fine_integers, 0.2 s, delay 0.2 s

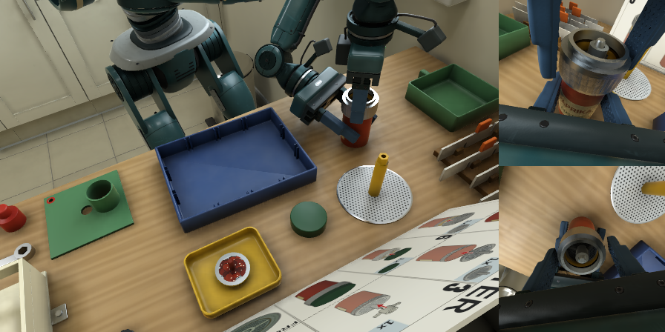R 556 49 91, 1 1 -100, 54 -84 0, 70. L 565 51 38, 94 14 -30, 14 -99 -1, 50. Camera 833 -381 496, -55 37 -75, 64 76 -10
55560,4886,9097,-30118,-8808,-178,7010,56472,5113,3758,-24606,-1722,-17968,5043

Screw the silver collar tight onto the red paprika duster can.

55420,4906,9097,-30118,-8809,-177,4610,56453,5122,3756,-24595,-1719,-17988,3800
